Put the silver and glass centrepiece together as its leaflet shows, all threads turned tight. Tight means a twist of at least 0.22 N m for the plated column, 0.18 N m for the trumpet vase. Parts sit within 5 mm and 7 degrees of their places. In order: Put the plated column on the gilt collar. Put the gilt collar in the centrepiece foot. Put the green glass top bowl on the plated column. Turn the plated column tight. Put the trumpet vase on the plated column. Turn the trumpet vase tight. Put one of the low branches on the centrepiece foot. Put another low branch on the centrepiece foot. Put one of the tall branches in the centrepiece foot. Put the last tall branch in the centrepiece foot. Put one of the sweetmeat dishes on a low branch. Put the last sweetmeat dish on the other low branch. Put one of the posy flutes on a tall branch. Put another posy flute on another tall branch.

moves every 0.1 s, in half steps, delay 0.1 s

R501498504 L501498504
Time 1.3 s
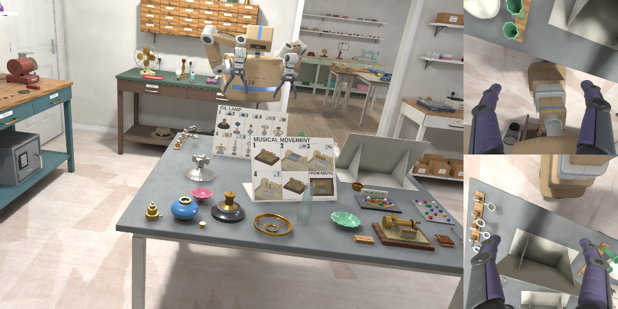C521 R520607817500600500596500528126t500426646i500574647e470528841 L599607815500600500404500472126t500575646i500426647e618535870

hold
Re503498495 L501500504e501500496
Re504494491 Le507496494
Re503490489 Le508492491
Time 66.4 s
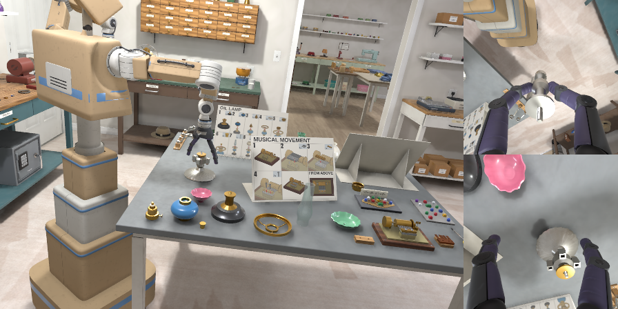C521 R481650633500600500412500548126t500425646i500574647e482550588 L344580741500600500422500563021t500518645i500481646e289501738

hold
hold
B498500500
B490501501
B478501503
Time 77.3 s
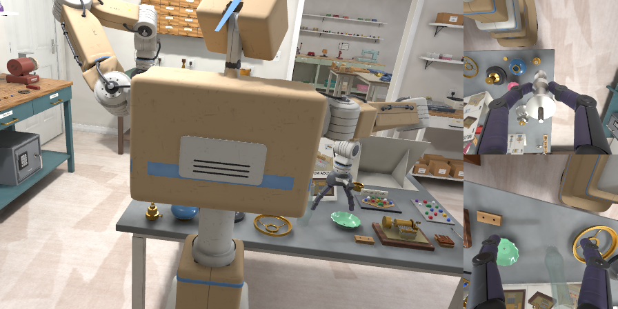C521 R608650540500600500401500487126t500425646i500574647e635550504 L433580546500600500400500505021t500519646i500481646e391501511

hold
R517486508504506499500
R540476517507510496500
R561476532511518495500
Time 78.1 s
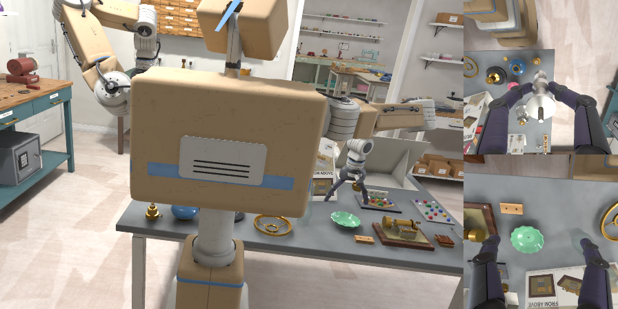C521 R625648552506599512401505509126t500425646i500574647e637550500 L433580546500600500400500505021t500519646i500481646e391501511

R529556558535544492500
R520566546538546493500
R519572536536544496500e486548517
R516562525527528498500e485540519
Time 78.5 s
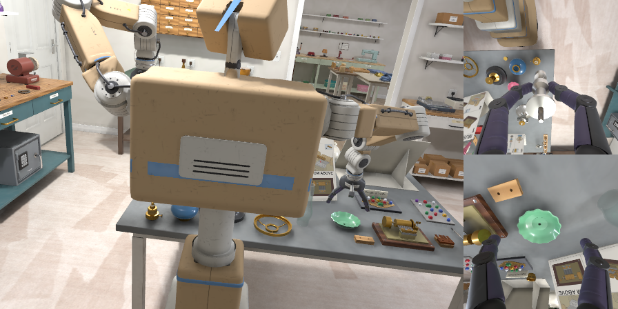C521 R632660564517594530408504540126t500425646i500574647e636557503 L433580546500600500400500505021t500519646i500481646e391501511

R511544518515512500500
R505528511
R501518504
R498508501502500499500
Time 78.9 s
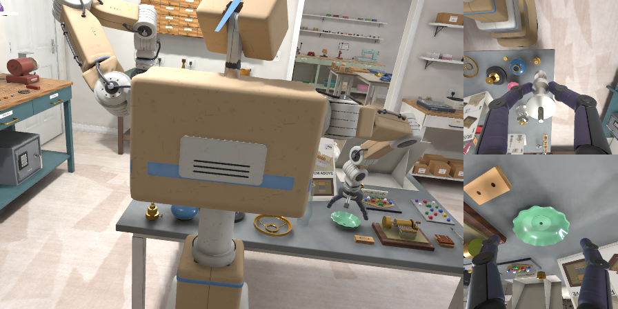C521 R635669568520591537412500548126t500425646i500574647e633563506 L433580546500600500400500505021t500519646i500481646e391501511

hold
hold
hold
R502516506
R508532512
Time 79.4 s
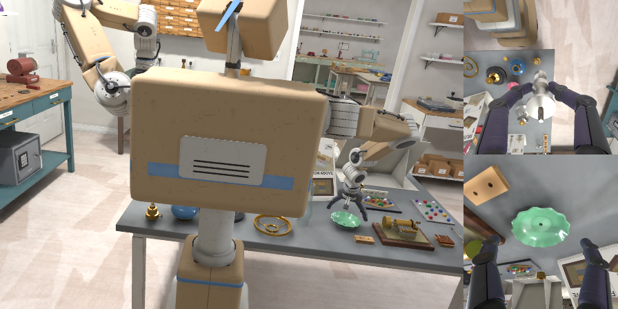C521 R635670568520591537412500548126t500425646i500574647e633564506 L433580546500600500400500505021t500519646i500481646e391501511

R509536516
R508530512
R505524509
R502518508
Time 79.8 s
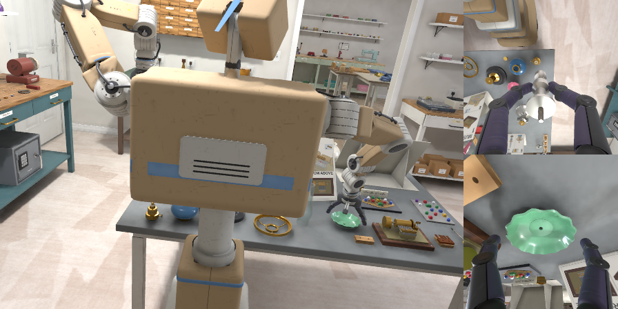C521 R636677571520591537412500548126t500425646i500574647e629569510 L433580546500600500400500505021t500519646i500481646e391501511

hold
R499500498
hold
hold
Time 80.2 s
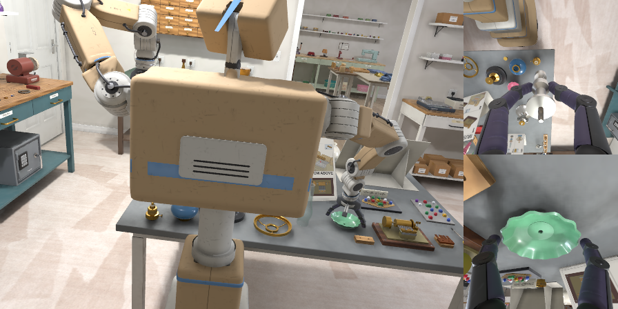C521 R637680572520591537412500548126t500425646i500574647e627572511 L433580546500600500400500505021t500519646i500481646e391501511

Rt500506500i500494500
Rt500512500i500488500
Rt500511500i500489500
Rt500500501i500498501
Rt500502502i500493503
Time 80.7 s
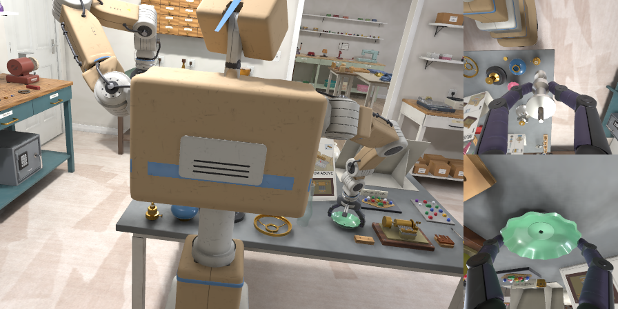C521 R637680572520591537412500548115t500434646i500566646e627572511 L433580546500600500400500505021t500519646i500481646e391501511

Rt500508503i500485504
R499494498t500510502i500484503
R499486498t500512501i500484502
R498478499i500484502 Lt500474488i500538478
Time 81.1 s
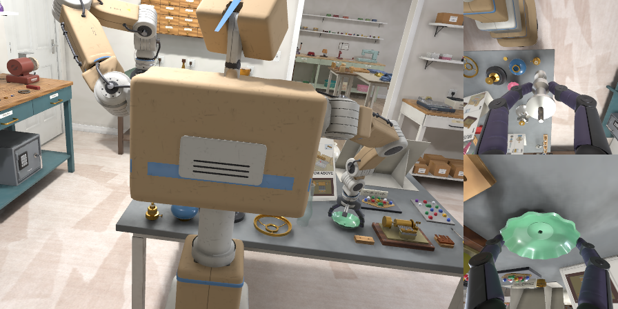C521 R637680572520591537412500548114t500434648i500564648e627572511 L433580546500600500400500505021t500519646i500481646e391501511

R498472499
R499472498
R499482498
R499490498
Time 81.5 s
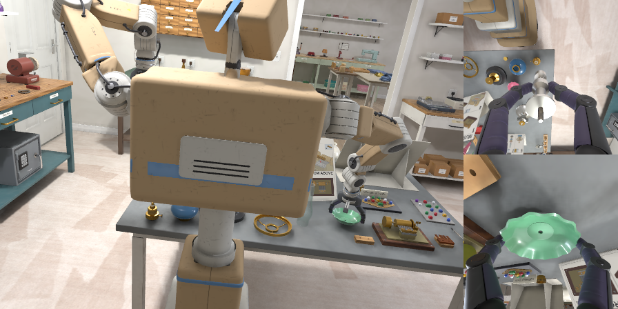C521 R637676572520590537412500548113t500435647i500564648e629569510 L433580546500600500400500505021t500519645i500481646e391501511

hold
hold
R493470498499500498500
R486440496
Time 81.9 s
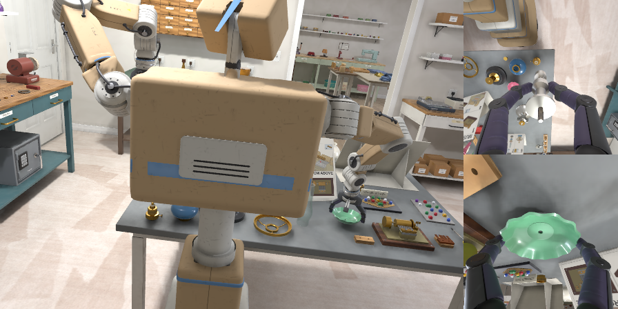C521 R637675572520591537412500548113t500435647i500564648e629568510 L433580546500600500400500505021t500519645i500481646e391501511

R477412494e521448486
R469394492e520440484
R461386495
R457390496
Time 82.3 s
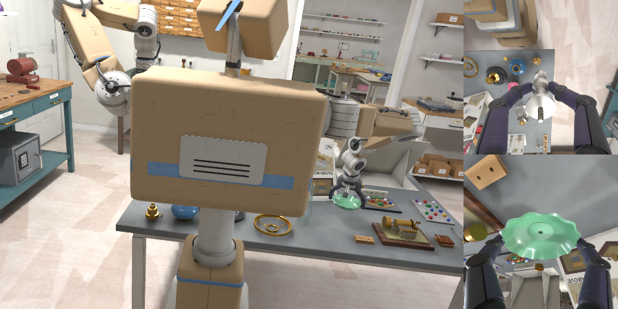C521 R632657571521590538412500548113t500435647i500564648e634558506 L433580546500600500400500505021t500519645i500481646e391500511

R451390498
R449394496
R443394498
R443398496e483448526
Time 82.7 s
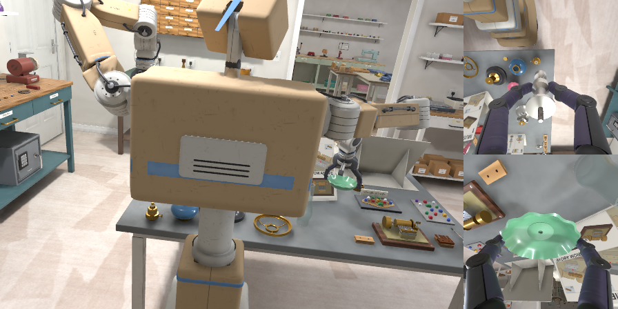C521 R622635571521590538412500548113t500435647i500564648e636549504 L433580546500600500400500505021t500519645i500481646e391500511

R439398497
R436400496e468432534
R432400497e460416535
R432402495e447402532
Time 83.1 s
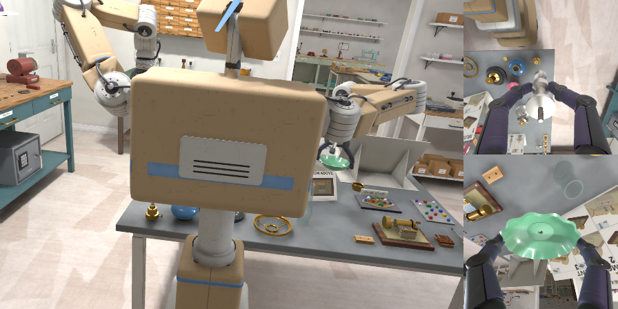C521 R610615570521590538412500548113t500435647i500564648e632538508 L433580546500600500400500505021t500519645i500481646e391501511

R428402496e440396524
R432408495e435398513
R444424495e441414505
R459444495e454440499
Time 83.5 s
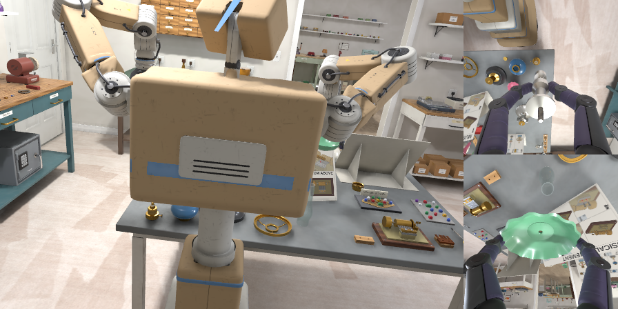C521 R596596570521590538412500548113t500435647i500564648e621517512 L433580546500600500400500505021t500519645i500481646e391501511

R478468496e473468500
R493486498
hold
hold
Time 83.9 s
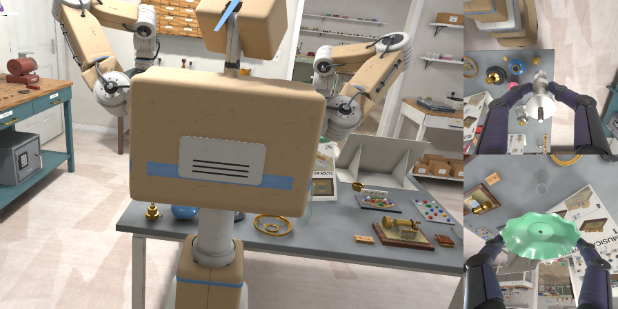C521 R592590570521590537412501548113t500435647i500564648e615509511 L433580546500600500400500505021t500519645i500481646e391500511

hold
hold
B499501499
B496504495
B492508488
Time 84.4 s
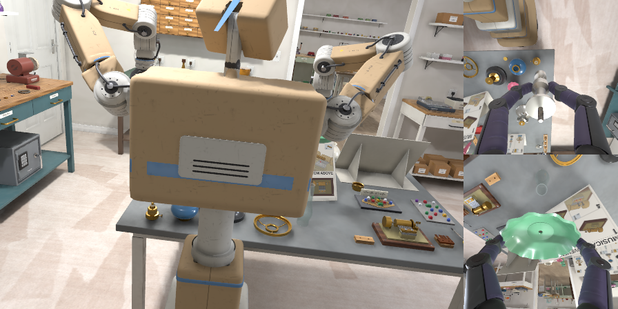C521 R592591569521590537413501548113t500435647i500564648e615509511 L433580546500600500400500505021t500519645i500481646e391501511

B487512482
B482517476
R496496495 B477522470
B473526464
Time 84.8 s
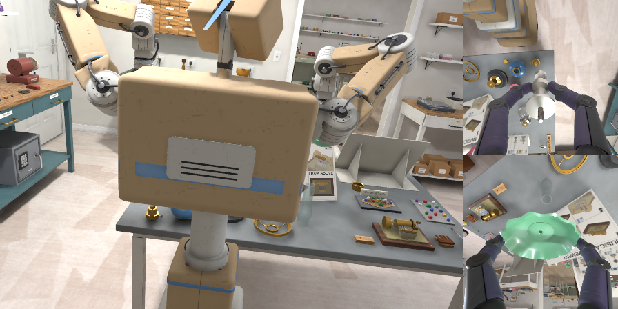C521 R592591558523590536416500553113t500435647i500564648e612509500 L432580544500600500401500511021t500519645i500481646e388500511

B470530459
B466534454
B463537449
B461539446
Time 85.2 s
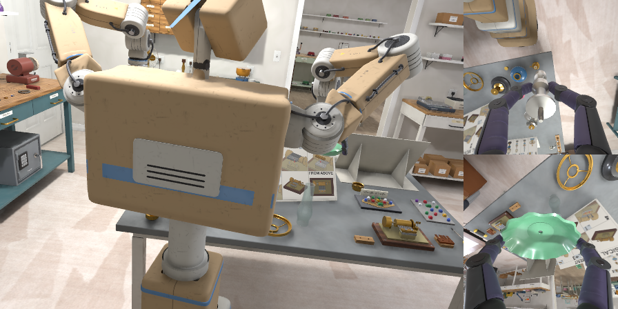C521 R588591534527591533423500564113t500435647i500564648e602509476 L428580540500600500403500523021t500519645i500481646e381501513

B458542443
B456545440
B454547437
B452549435
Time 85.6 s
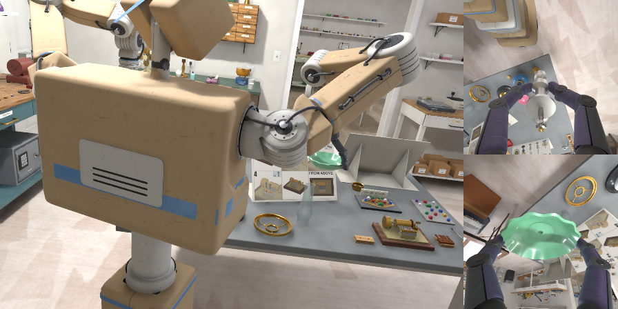C521 R579591501532591528435500576113t500435647i500564648e583509443 L422580535500600500408500539021t500519645i500481646e371500516

B453549435
B453548435
B452549434
B453549435
